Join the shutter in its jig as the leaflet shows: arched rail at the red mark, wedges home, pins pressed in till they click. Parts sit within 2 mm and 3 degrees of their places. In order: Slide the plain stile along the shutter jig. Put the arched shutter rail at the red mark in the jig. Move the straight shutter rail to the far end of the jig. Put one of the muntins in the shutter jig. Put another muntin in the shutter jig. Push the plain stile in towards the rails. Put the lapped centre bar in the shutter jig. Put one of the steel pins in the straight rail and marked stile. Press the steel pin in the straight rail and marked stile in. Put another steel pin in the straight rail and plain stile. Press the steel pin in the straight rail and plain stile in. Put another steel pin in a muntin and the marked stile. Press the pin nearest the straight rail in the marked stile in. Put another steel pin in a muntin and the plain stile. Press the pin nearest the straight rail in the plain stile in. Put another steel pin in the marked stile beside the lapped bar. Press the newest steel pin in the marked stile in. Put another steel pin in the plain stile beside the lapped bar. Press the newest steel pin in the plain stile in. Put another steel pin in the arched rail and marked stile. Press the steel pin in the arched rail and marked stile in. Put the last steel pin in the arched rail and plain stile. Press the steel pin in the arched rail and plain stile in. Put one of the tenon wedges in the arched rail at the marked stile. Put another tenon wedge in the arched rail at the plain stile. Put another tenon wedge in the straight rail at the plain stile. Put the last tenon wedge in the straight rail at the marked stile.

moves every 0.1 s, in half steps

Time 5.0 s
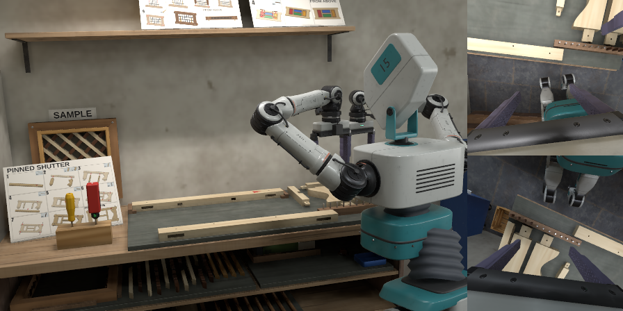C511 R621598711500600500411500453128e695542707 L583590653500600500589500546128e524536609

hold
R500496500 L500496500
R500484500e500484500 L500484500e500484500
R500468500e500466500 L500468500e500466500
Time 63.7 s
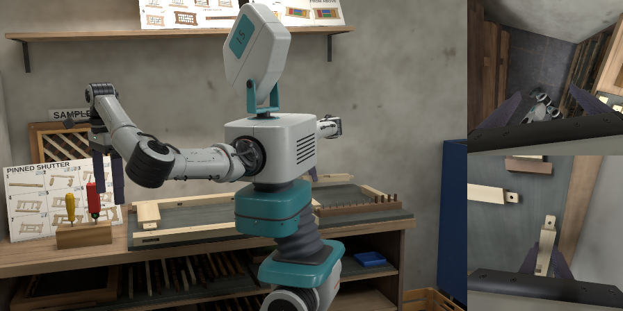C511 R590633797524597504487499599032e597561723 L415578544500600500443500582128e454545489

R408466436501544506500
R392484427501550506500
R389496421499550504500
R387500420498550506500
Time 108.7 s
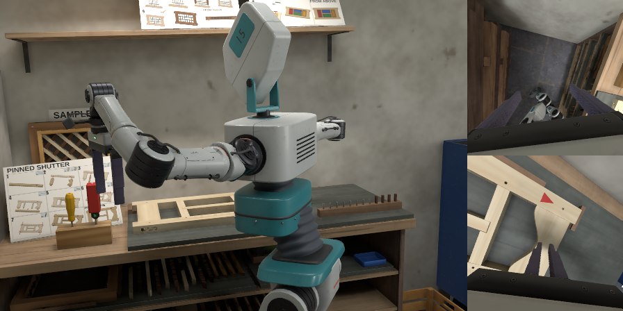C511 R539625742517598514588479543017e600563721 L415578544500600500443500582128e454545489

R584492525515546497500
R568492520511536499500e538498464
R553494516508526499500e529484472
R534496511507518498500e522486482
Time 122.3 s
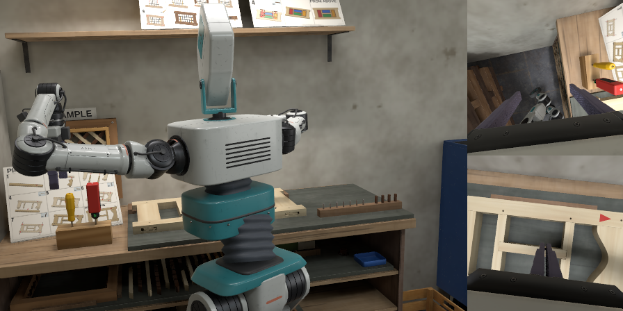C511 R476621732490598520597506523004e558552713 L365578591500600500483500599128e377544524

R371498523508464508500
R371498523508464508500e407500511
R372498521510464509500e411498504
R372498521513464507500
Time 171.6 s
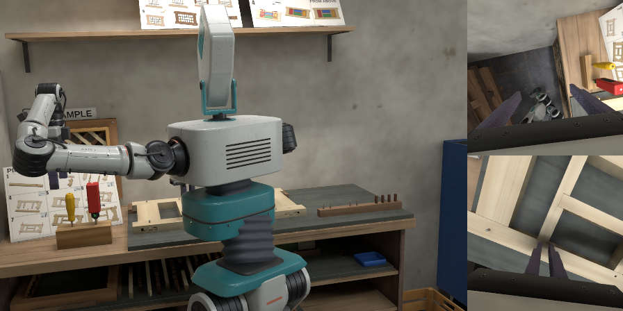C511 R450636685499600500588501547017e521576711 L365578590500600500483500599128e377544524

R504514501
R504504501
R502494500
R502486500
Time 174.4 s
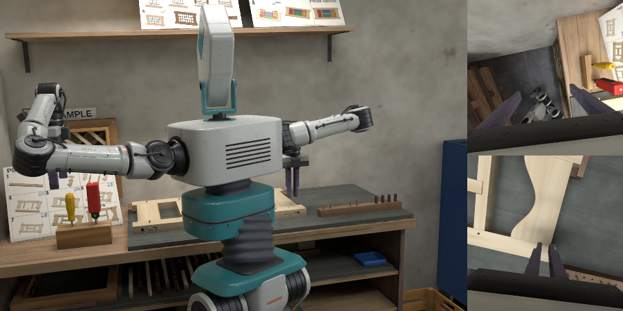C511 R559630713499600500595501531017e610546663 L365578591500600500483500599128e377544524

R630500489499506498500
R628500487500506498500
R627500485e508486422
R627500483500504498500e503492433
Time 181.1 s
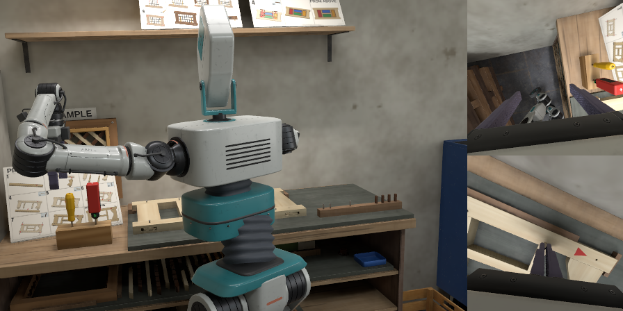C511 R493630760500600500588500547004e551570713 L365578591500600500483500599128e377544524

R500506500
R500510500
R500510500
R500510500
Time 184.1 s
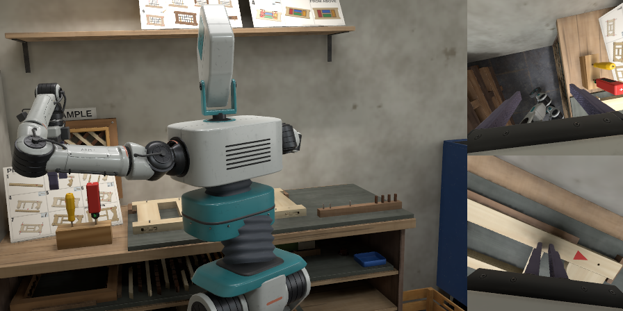C511 R495636761498600501588501547017e553572712 L365578590500600500483500599128e377544524

R502524499
R502514499
R502502499
R502492499
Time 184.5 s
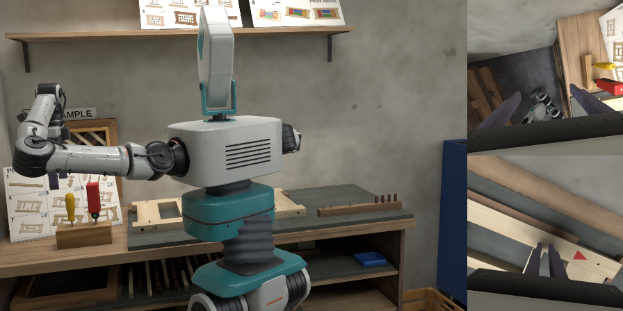C511 R496636761499600500588501547017e553572713 L365578591500600500483500598128e377544524

R502484500
R500486500
hold
hold
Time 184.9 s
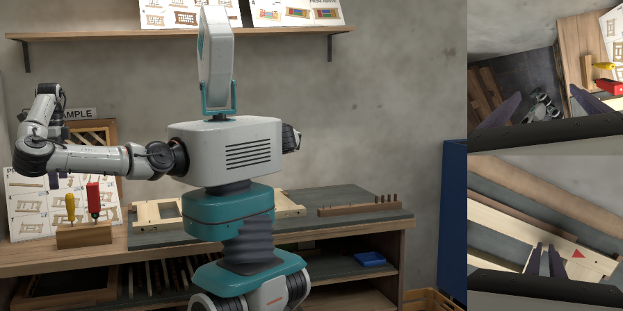C511 R496634761500600500588500547017e553571713 L365578591500600500483500599128e377544524

R507492496
R517486488
R539484474500504500500
R561488461498506500500
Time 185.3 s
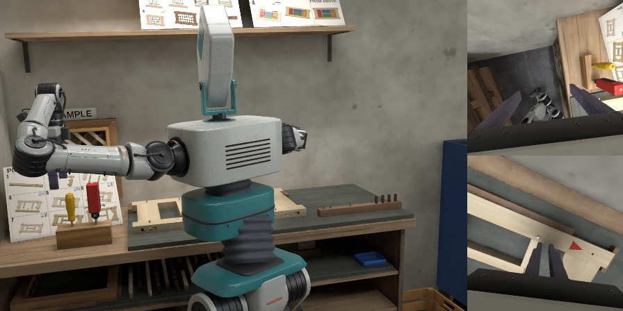C511 R502631757500600500589500545017e559570711 L364578591500600500483500599128e377544524

R584492448498506500500
R597494437500508500500
R605496430500508500500
R607500429498508500500
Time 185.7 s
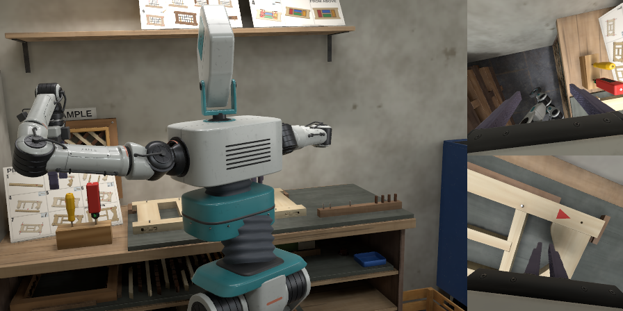C511 R523630743500600501592500540017e582565701 L365578591500600500483500599128e377544524

R607500431498508500500
R607500431498508500500
R607500429498508500500
R607500429498510500500
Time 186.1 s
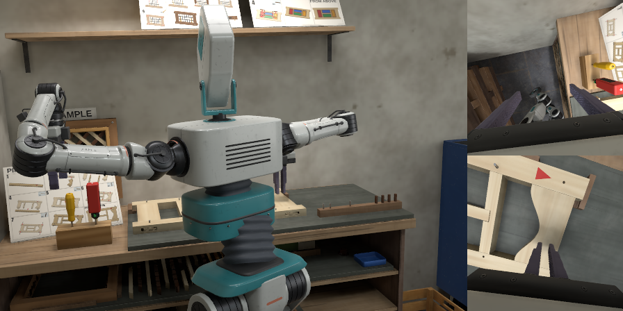C511 R547630728500600501594499534017e601552682 L365578591500600500483500598128e377544524

R607498431498510500500e552440393
R607498431498508500500e541446388
R604500432498508501500
R602500432498508500500
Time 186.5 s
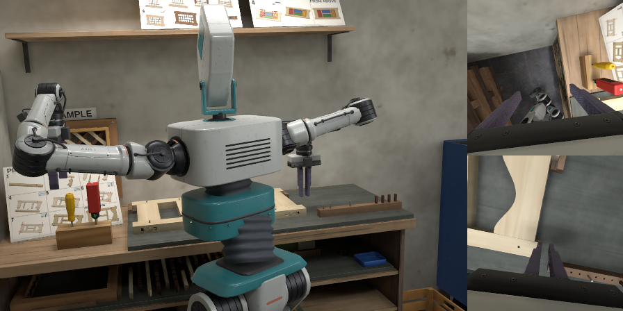C511 R570630713500600501596500528017e611539657 L365578591500600500483500598128e377544524

R595500438498506500500
R583500445498506500500e503480417
R568502456498506500500
R553502467499504498500
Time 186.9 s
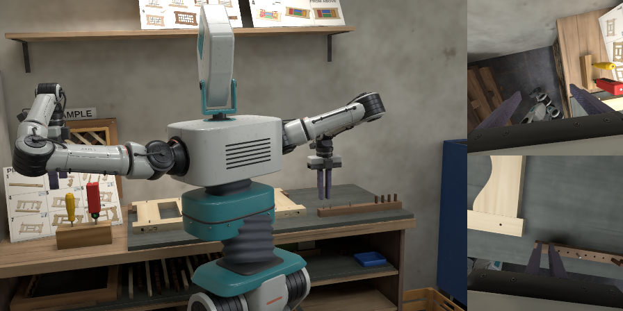C511 R587631701500600500597500523017e611533638 L365578591500600500483500599128e377544524

R536502478
R520502486500502500500
R510502494500502500500
hold
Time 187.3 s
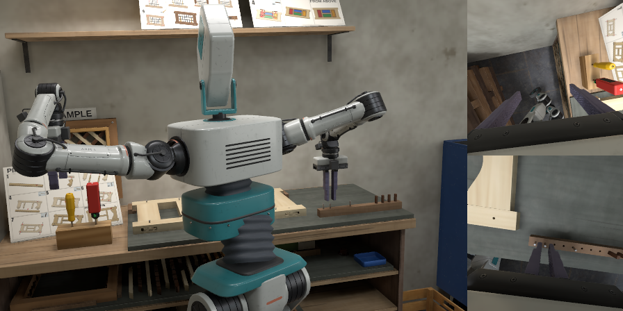C511 R591631699500600500598500522017e611532633 L365578591500600500483500599128e377544524

hold
hold
hold
R500510500
R500520500
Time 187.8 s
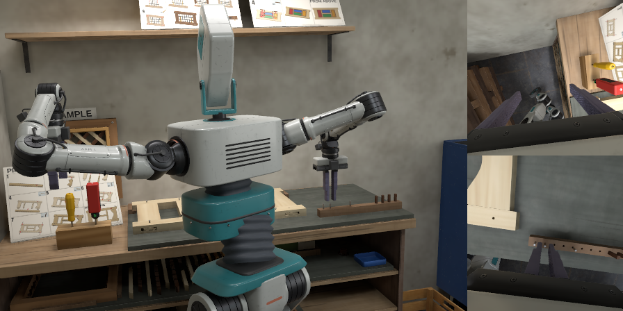C511 R591632699500600500597500522017e611532634 L365578591500600500483500599128e377544524

R500522500
R500518500
hold
hold
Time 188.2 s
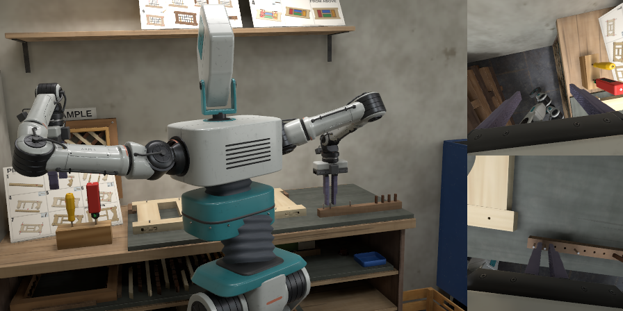C511 R591635699500600500598500522017e611533635 L365578591500600500483500599128e377544524

R500500500500500500482
hold
hold
hold
hold
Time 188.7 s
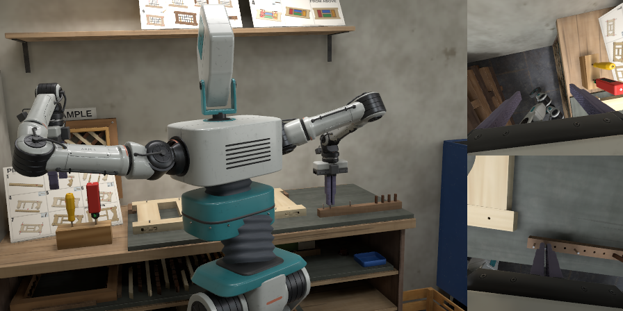C511 R591635699500600500598500522004e611533635 L365578591500600500483500599128e377544524

hold
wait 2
R498488500
R498476500
R498460500e498496481
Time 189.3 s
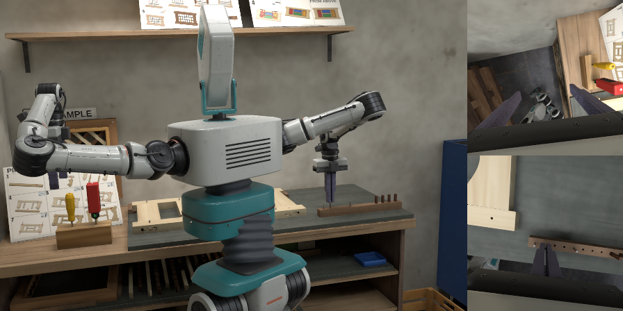C511 R591632699500600500597500522004e611532634 L365578591500600500483500598128e377544524

R492448500
R468452507500496500500
R439464514500494500500
R410478524500492500500
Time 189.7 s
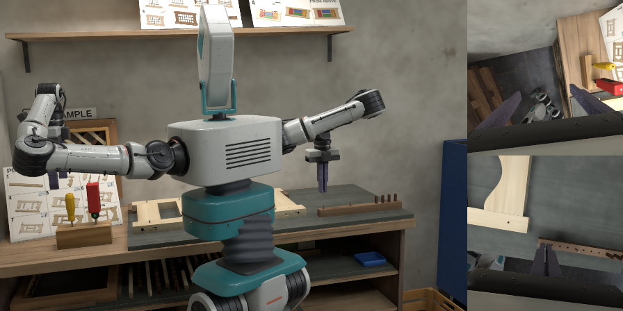C511 R581622701501600500597499525004e610531634 L365578591500600500483500599128e377544524

R391490528498490501500e504514581
R381498527500490502500e500528597
R377500526500490500500
R376500520500488500500
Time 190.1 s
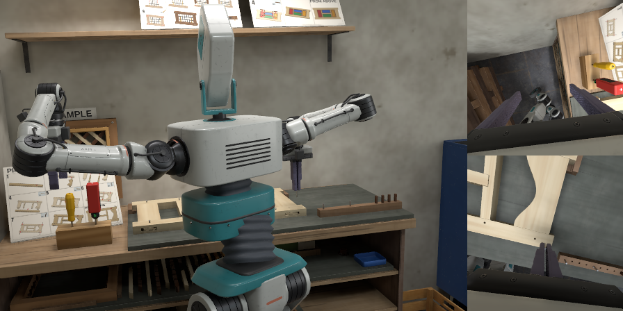C511 R555621707501600500594499533004e610535656 L365578591500600500483500599128e377544524

R377500514500488502500
R378502504501490502500
R379502492501490502500
R384500477500490502500
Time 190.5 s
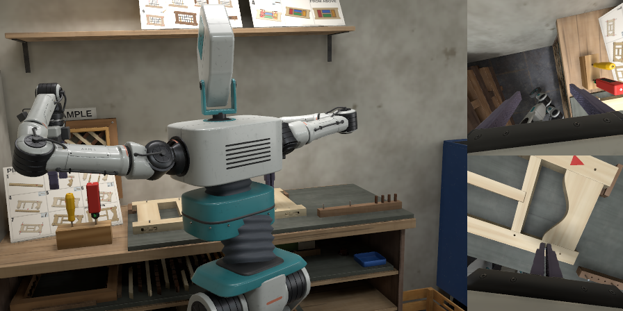C511 R528621706500600500591500541004e602549681 L365578591500600500483500599128e377544524

R393502465500490502500
R411510460500492500500
R430516465500494500500
R449526472500494502500e455536533
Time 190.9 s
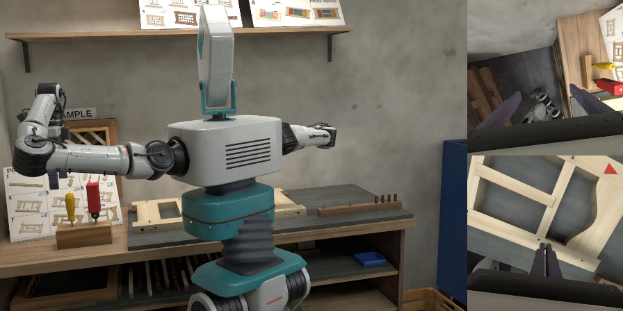C511 R510624699500600500589500546004e586566698 L365578591500600500483500599128e377544524

R465534482e467520519
R482530490e482514508
R495520497
R500510500
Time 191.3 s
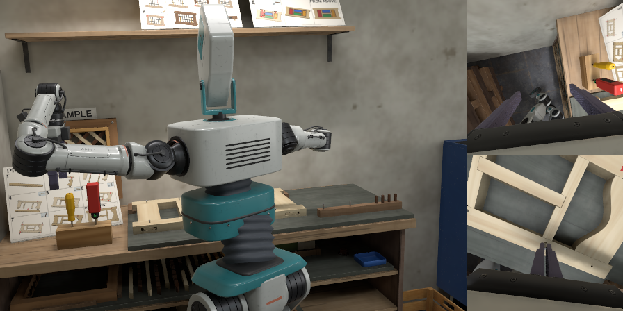C511 R507630697500600500588500547004e581570701 L365578591500600500483500599128e377544524

hold
hold
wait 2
R500502500
R500506500
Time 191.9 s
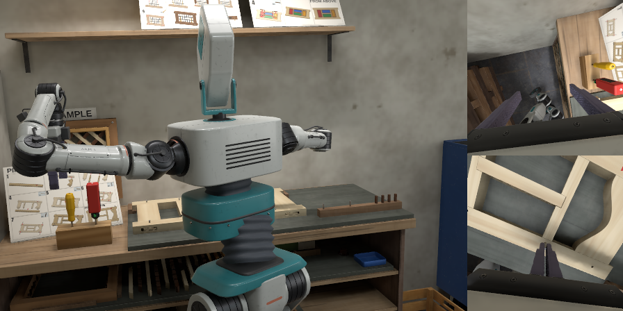C511 R507630697500600500588500547004e582570701 L365578591500600500483500599128e377544524

R500508500
R500510500
R500512500
R500512500
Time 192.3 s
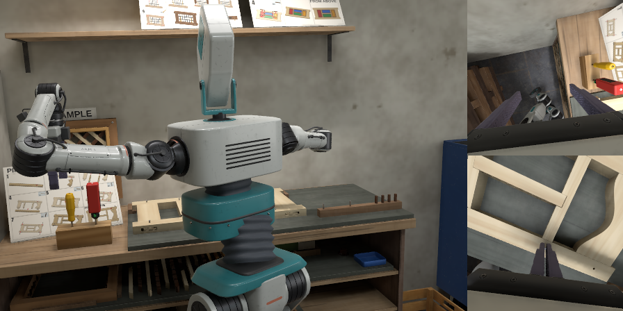C511 R507632697500600500588500547004e582570700 L365578591500600500483500599128e377544524

R500510500
R500510500500500498500
R500512500
R500512500
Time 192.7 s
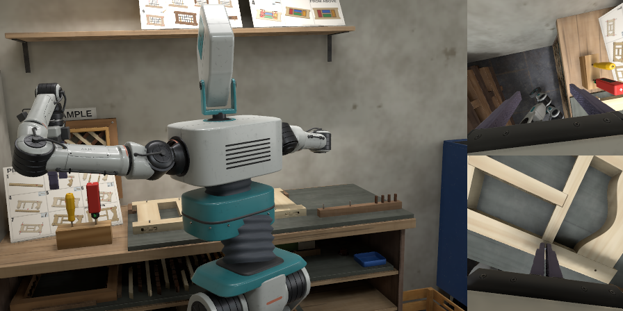C511 R507635697501600500588499547004e581571700 L365578591500600500483500599128e377544524

R500510500
R500510500
hold
hold
R500502500
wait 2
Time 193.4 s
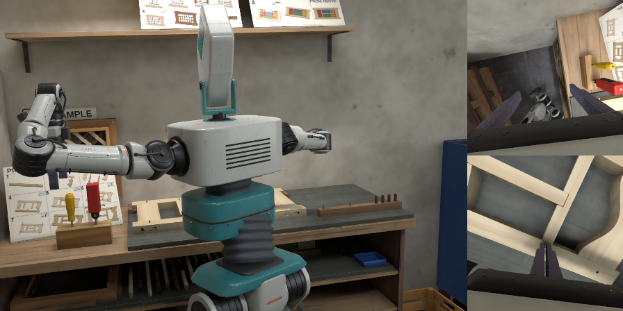C511 R507637697500600500588500547004e582572700 L365578591500600500483500599128e377544524

R500502500500500500513
hold
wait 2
R500500500
hold
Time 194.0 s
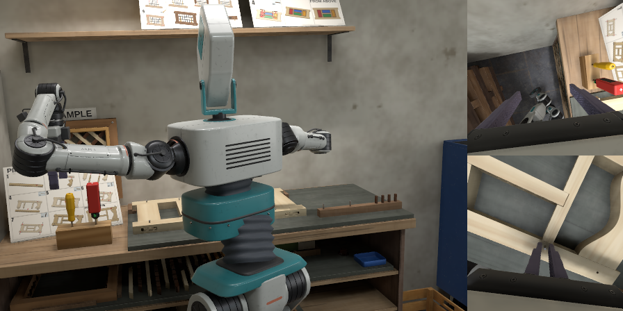C511 R507637697500600500588500547017e582572700 L365578591500600500483500599128e377544524

R500494500
R500486500
R504482501
R508482502
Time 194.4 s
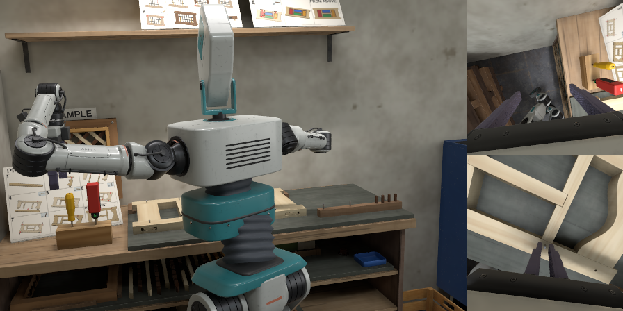C511 R507634697501600500588499547017e582571700 L365578591500600500483500598128e377544524

R511488507
R514500510
R513512507
R506522501
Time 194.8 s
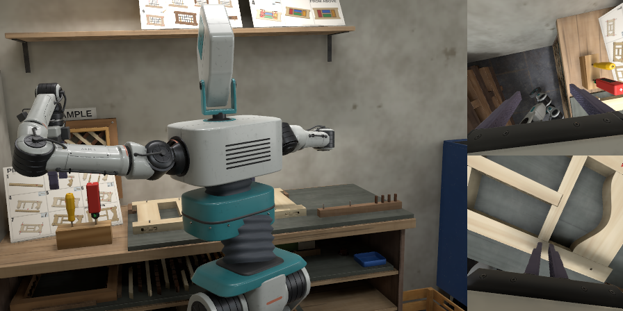C511 R510634698500600500588500547017e585569699 L365578591500600500483500599128e377544524

R502524500
R500522500
R500522498
hold
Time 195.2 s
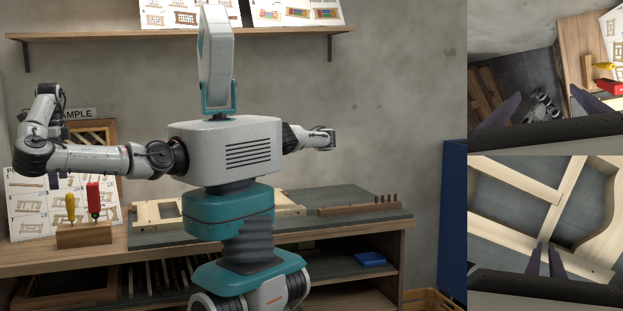C511 R510636699500600500588500547017e585569698 L365578590500600500483500599128e377544524

R502510499
R502502499
R500494498
R500486500
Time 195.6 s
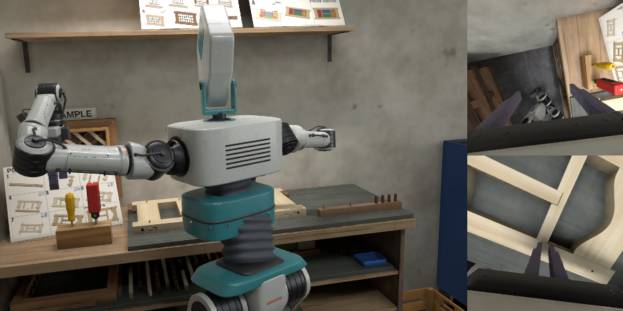C511 R510636698500600500588500547017e585569698 L365578591500600500483500599128e377544524

R500486500
hold
hold
hold
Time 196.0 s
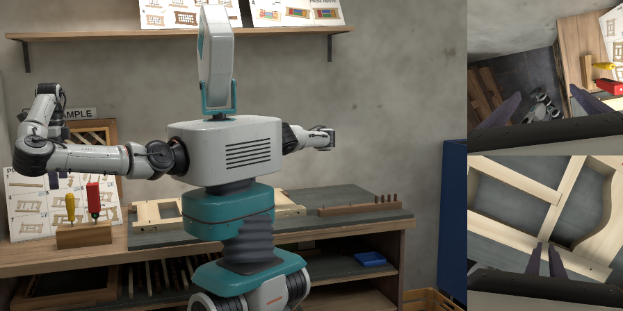C511 R510634698500600500588500547017e585569698 L365578591500600500483500599128e377544524

R505490503
R516482510
R542482522500504500500
R570486533500506500500
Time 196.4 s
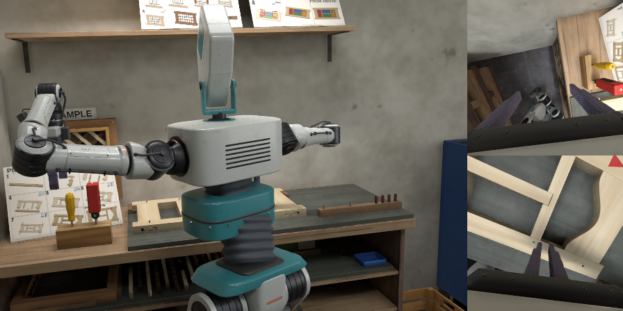C511 R517631702500600500589499545017e589564695 L364578591500600500483500599128e377544524

R598494536500506500500
R613498533500508500500
R624500521500510500500e557402396
R629500510500510500500e544412391
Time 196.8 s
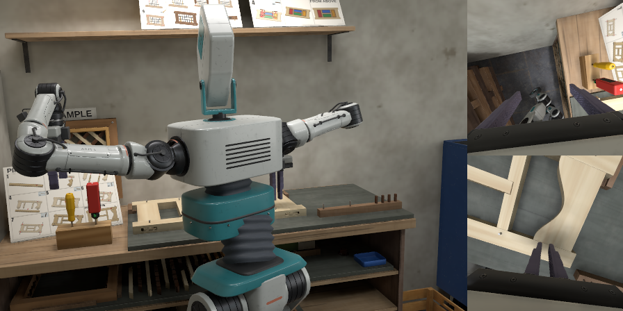C511 R542631708500600500592500539017e604544676 L365578591500600500483500598128e377544524

R631500502500510500500e530424392
R632500498500510500500e518440399
R630500496500510500500
R631500494500508498500
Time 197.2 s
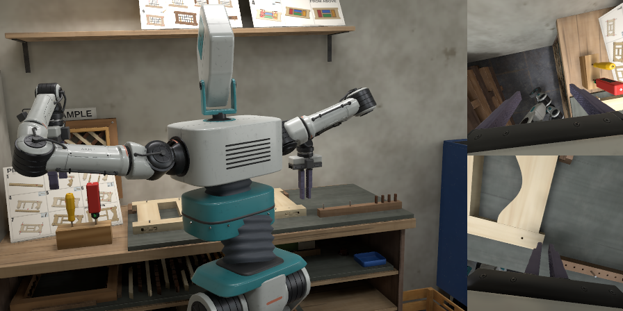C511 R571631707499600500595501532017e609530654 L365578591500600500483500598128e377544524

R632500490500508498500
R630500489500510500500e504492441
R620500489500508498500e504502456
R605502490499506498500e503506470
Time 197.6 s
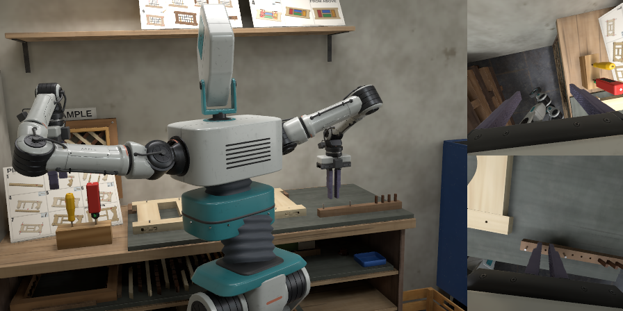C511 R598631705499600500597500526017e609528640 L365578591500600500483500599128e377544524

R584502493499506498500
R565500495500506498500
R544500496
R528500496
